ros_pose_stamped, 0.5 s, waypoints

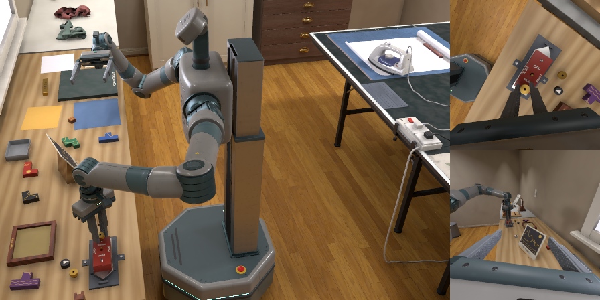R 489 -197 1082, 23 95 -23, 96 -26 -11, 128. L 460 496 875, 0 0 -100, 74 67 0, 24. Base. Camera 281 1663 2016, -15 -80 -58, -98 18 1
right_pose: {position: {x: 0.4894, y: -0.1969, z: 1.0823}, orientation: {x: -0.642, y: -0.448, z: -0.465, w: 0.413}}
right_gripper: {position: 0.1280}
left_pose: {position: {x: 0.4596, y: 0.4956, z: 0.8750}, orientation: {x: 0.405, y: 0.914, z: 0.000, w: 0.001}}
left_gripper: {position: 0.0242}
base: {forward: 0.0000, left: 0.0000, turn_left: 0.000}

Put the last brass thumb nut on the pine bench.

right_pose: {position: {x: 0.4893, y: -0.1967, z: 1.0824}, orientation: {x: -0.642, y: -0.448, z: -0.466, w: 0.413}}
left_pose: {position: {x: 0.4655, y: 0.4948, z: 0.8905}, orientation: {x: 0.409, y: 0.913, z: -0.001, w: 0.001}}
left_gripper: {position: 0.0148}
base: {forward: 0.0000, left: 0.0002, turn_left: 0.000}
